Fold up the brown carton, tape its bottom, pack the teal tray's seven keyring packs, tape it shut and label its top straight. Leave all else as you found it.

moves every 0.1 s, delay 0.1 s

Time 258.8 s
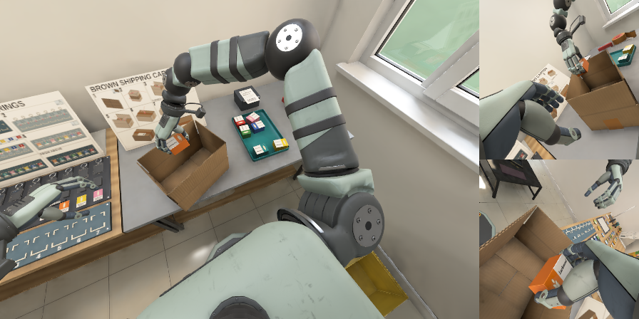C559 R448611329508600504427508432057t513503604i518573605m503573605r489573602e526536325 L409598280531591528483534408048t512491605i517431605m504431605r490429602e389569175 E468558

R483554483500493506500
R486559488500494507500
R489559490500495506500
R493555492500496505500
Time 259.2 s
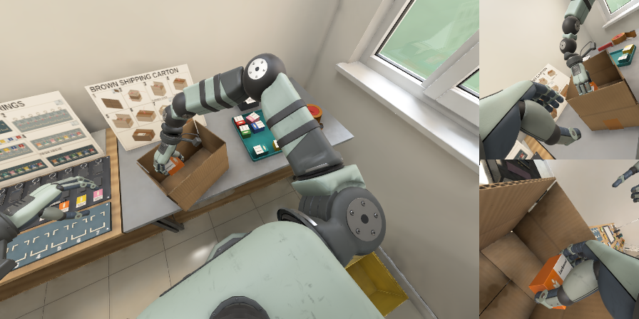C559 R439639322499600504434503425057t513503604i518573605m503573605r489573602e514554328 L409598280531591528483534408048t512491605i517431605m504431605r490429602e388569175 E468558

R496549495
R500541498500499502500
R501532499
R502518500
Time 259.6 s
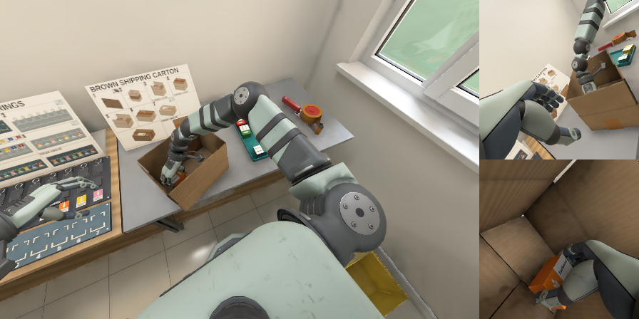C559 R438656320496600504436500423057t513503604i518573605m503573605r489573602e510565328 L409598280531591528483534408048t512491605i517431605m504431605r490429602e389569175 E468558

hold
hold
hold
R501500500t500512500i499494500m500497500
Rt500504500i500498500m500499500r500499500
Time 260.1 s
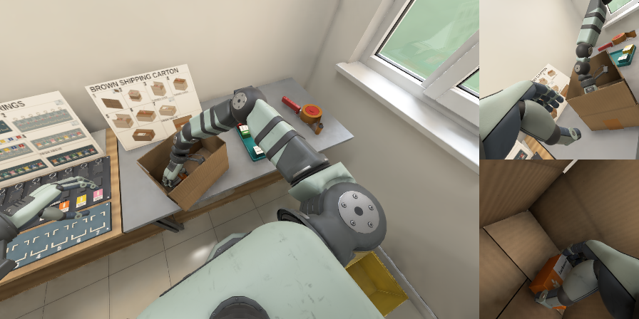C559 R437659320496600504436500424058t513502604i518573605m503573605r489573602e509568328 L409598280531591528483534408048t512491605i517431605m504431605r490429602e388569175 E468558

Rt500499500i500501500m500501500r500501500
hold
Rt500499500i500501500m500501500r500501500
Ri500501500m500501500r500502500
Rt500497500i500503500m500503500r500504500
Rt500494500i500507500m500507500r500508500
Rt500495500i500507500m500507500r500507500
Rt500498500
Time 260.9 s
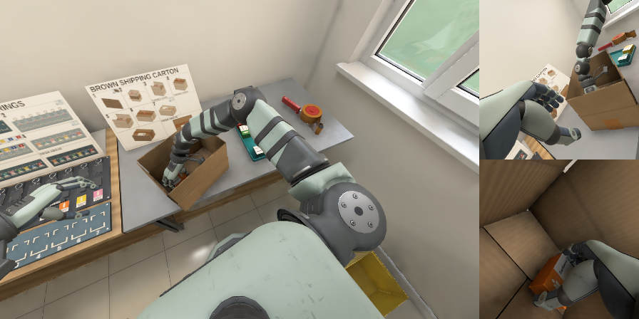C559 R437659321496600504435500424067t513498604i518578605m503577605r489578603e509569328 L409598280531591528483534408048t512491605i517431605m504431605r490429602e389569175 E468558

hold
Rm500501500
R502495500
R503472501500501499500e508484503
